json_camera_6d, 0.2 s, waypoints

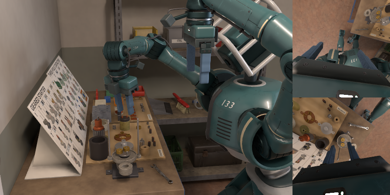R -71 40 1133, 13 89 44, 78 19 -60, 38. L 129 -64 848, 1 95 32, -14 -32 94, 110. Base. Camera 625, -1 -95 -32
{"right": {"position": [-0.071, 0.040, 1.133], "rotation": [0.618, -0.417, 0.666, 0.776, 0.187, -0.603], "gripper": 0.038}, "left": {"position": [0.129, -0.064, 0.848], "rotation": [-0.990, 0.053, -0.129, -0.139, -0.315, 0.939], "gripper": 0.110}, "base": [0.000, 0.000, 0.000]}

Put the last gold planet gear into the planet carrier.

{"right": {"position": [-0.066, 0.006, 1.159], "rotation": [0.533, -0.452, 0.715, 0.837, 0.163, -0.522], "gripper": 0.038}, "left": {"position": [0.129, -0.065, 0.848], "rotation": [-0.990, 0.053, -0.128, -0.139, -0.315, 0.939], "gripper": 0.110}, "base": [0.000, 0.000, 0.000]}
